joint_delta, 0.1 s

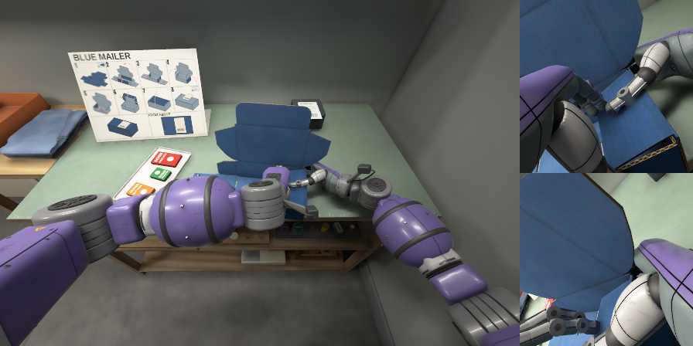R joints 42 32 -26 79 111 -43 14, 533 -88 62, -9 99 -13, 97 6 -25, 69, tips 16 5 125, 21 89 126, 4 89 125, -12 91 121. L joints 76 22 -83 113 7 -80 85, 467 -64 61, 17 -17 -97, -98 10 -19, 86, tips 15 5 124, 21 -96 125, 4 -96 125, -12 -97 122. Torso joints 440. Base. Head 0 50. Camera 159 0 519, 64 0 -77, 0 -100 0

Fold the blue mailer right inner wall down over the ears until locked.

R500499501497501499497499t499500500i500500500m500498500r500500500 L500500500497501501499485t500494501i501500500m500501500r500500500 B500500500
